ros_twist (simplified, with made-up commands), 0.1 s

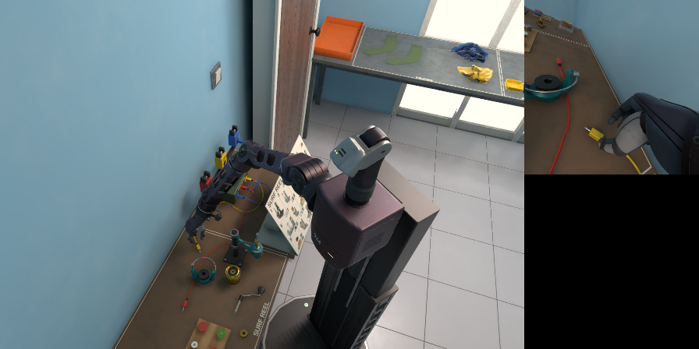R 348 -458 49, 2 23 -97, 100 -9 0, 14, tips 12 21 105, 13 59 105, 6 36 62, -8 34 55, -18 32 50. Base. Camera 568 374 1373, -35 -57 -74, -86 51 2

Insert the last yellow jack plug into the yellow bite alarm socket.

twist: {linear: {x: -0.005, y: 0.004, z: -0.076}, angular: {x: 0.00, y: 0.00, z: 0.00}}
gripper: {position: 0.014}
thumb: {thumb_x: 0.000, thumb_y: 0.000, thumb_z: 0.000}
index: {index_x: 0.000, index_y: 0.000, index_z: 0.000}
middle: {middle_x: 0.000, middle_y: 0.000, middle_z: 0.000}
ring: {ring_x: 0.000, ring_y: 0.000, ring_z: 0.000}
little: {little_x: 0.000, little_y: 0.000, little_z: 0.000}
cmd_vel: {linear: {x: 0.000, y: 0.000}, angular: {z: 0.00}}
